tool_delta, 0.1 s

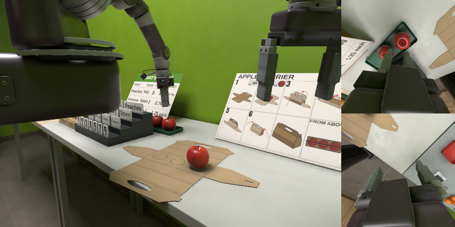R 205 36 352, -1 99 14, 100 0 7, 94. L -25 146 964, 7 100 0, -9 0 -100, 33. Base. Camera 277, 0 20 98, 100 1 0

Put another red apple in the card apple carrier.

L487489507500500499526 B500500500
